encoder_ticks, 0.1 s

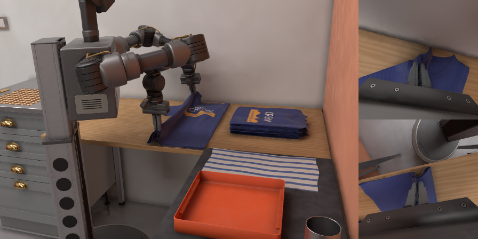R joints 100 -11 -104 128 -71 -5 163, 291 19 79, 2 5 -100, -91 42 0, 5. L joints 105 60 -121 89 -69 -13 4, 543 574 81, 20 29 -93, 91 -42 6, 5. Torso joints 699. Base. Camera 222 -1460 628, 11 94 -33, 99 -12 -4
3183,1925,864,3509,1244,1989,3898,5,3238,2729,666,3062,1262,1897,2096,5,699,0,0,2048

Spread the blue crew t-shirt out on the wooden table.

3207,1958,883,3508,1242,2022,3868,6,3251,2711,679,3044,1248,1909,2098,6,699,0,0,2048
